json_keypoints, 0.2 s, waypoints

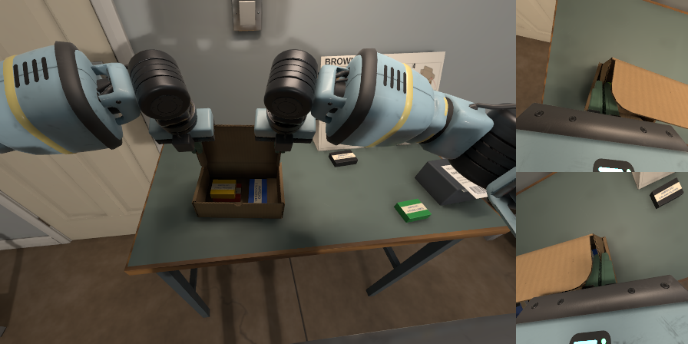R 565 -103 178, 42 -7 -91, -17 -98 0, 2. L 584 94 179, 42 -2 -91, -2 -100 1, 2. Base. Head -6 47. Camera 188 -9 505, 68 -7 -73, -11 -99 0
{"right": {"points": [515.2, -94.6, 286.5, 567.0, -92.3, 177.7, 563.2, -114.1, 177.6]}, "left": {"points": [533.6, 96.3, 287.3, 584.1, 83.1, 178.7, 584.6, 105.3, 178.5]}, "base": [0.0, 0.0, 0.000], "head": [-0.108, 0.820]}

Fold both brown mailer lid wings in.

{"right": {"points": [473.6, -91.5, 259.0, 545.9, -92.0, 162.7, 542.2, -112.0, 162.2]}, "left": {"points": [492.3, 101.6, 258.8, 563.6, 88.4, 162.6, 563.7, 108.4, 162.1]}, "base": [0.0, 0.1, 0.000]}
